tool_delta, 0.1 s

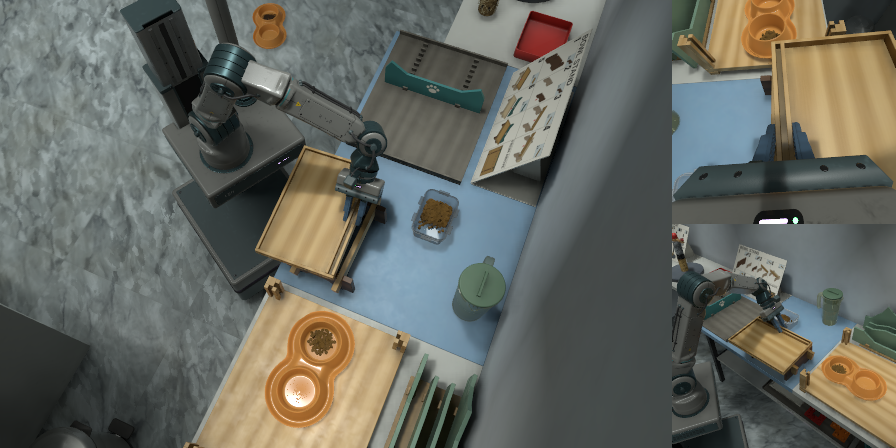R -8 1350 589, -20 81 -55, -93 1 37, 23. Base. Camera 1502, -3 92 39, 100 4 0

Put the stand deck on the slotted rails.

R518503510496501502478 B500500500
